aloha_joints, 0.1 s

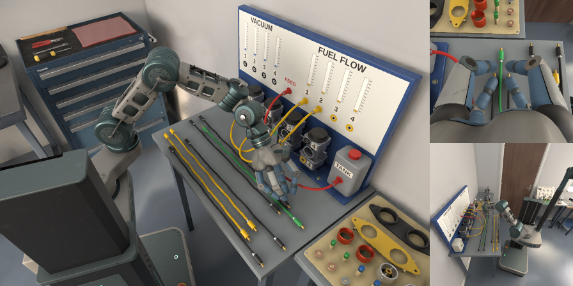R joints 45 60 37 90 37 21 167, -143 -573 87, -63 -21 -74, 26 85 -46, 28, tips 0 -23 158, 24 0 158, 0 24 158, -23 0 157. Torso joints 549. Base. Camera -591 -282 800, 70 -14 -70, -26 -96 -7
[0.787, 1.049, 0.654, 1.567, 0.640, 0.375, 2.909, 0.17, 0.000, -0.023, 0.158, 0.024, 0.000, 0.158, 0.000, 0.024, 0.158, -0.023, 0.000, 0.157, 0.549, 0.000, 0.000, 0.000]

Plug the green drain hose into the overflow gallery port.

[0.752, 1.051, 0.716, 1.582, 0.691, 0.281, 2.982, 0.18, 0.000, -0.023, 0.157, 0.024, 0.000, 0.158, 0.000, 0.023, 0.157, -0.023, 0.000, 0.157, 0.549, 0.000, 0.000, 0.000]
